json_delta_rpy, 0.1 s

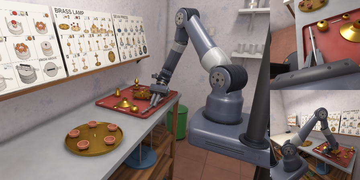R 420 -57 23, 1 75 -67, 100 -1 1, 12. Base. Camera 1 829 427, 49 -81 -31, -85 -52 0

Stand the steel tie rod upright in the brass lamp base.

{"arm": {"position": {"x": 0.8, "y": 2.9, "z": 9.1}, "rotation": {"roll": -0.7, "pitch": 0.2, "yaw": 0.5}, "grip": 0.00}}
